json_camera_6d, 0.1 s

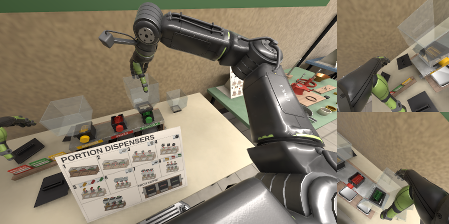R -116 -118 462, -2 76 65, -50 -58 65, 96, tips 15 -14 121, 21 114 118, 4 113 122, -12 113 118, -29 108 100. L -532 101 413, 0 71 70, 36 66 -67, 96, tips 15 27 115, 21 -120 116, 4 -121 116, -13 -121 113, -28 -116 93. Base. Head -21 45. Camera 614, 0 -71 -71
{"right": {"position": [-0.116, -0.118, 0.462], "rotation": [-0.868, 0.310, -0.389, -0.497, -0.575, 0.650], "gripper": 0.096, "thumb": [0.015, -0.014, 0.121], "index": [0.021, 0.114, 0.118], "middle": [0.004, 0.113, 0.122], "ring": [-0.012, 0.113, 0.118], "little": [-0.029, 0.108, 0.100]}, "left": {"position": [-0.532, 0.101, 0.413], "rotation": [0.934, -0.251, 0.254, 0.357, 0.655, -0.665], "gripper": 0.096, "thumb": [0.015, 0.027, 0.115], "index": [0.021, -0.120, 0.116], "middle": [0.004, -0.121, 0.116], "ring": [-0.013, -0.121, 0.113], "little": [-0.028, -0.116, 0.093]}, "base": [0.000, 0.000, 0.000], "head": [-0.375, 0.782]}

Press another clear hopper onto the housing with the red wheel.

{"right": {"position": [-0.170, -0.109, 0.456], "rotation": [-0.896, 0.264, -0.358, -0.443, -0.592, 0.673], "gripper": 0.096, "thumb": [0.014, 0.004, 0.125], "index": [0.021, 0.108, 0.121], "middle": [0.004, 0.104, 0.123], "ring": [-0.012, 0.109, 0.120], "little": [-0.029, 0.108, 0.100]}, "left": {"position": [-0.532, 0.101, 0.413], "rotation": [0.934, -0.251, 0.255, 0.357, 0.656, -0.665], "gripper": 0.096, "thumb": [0.015, 0.027, 0.115], "index": [0.021, -0.120, 0.116], "middle": [0.004, -0.121, 0.116], "ring": [-0.013, -0.121, 0.113], "little": [-0.028, -0.118, 0.092]}, "base": [0.000, 0.000, 0.000], "head": [-0.375, 0.782]}
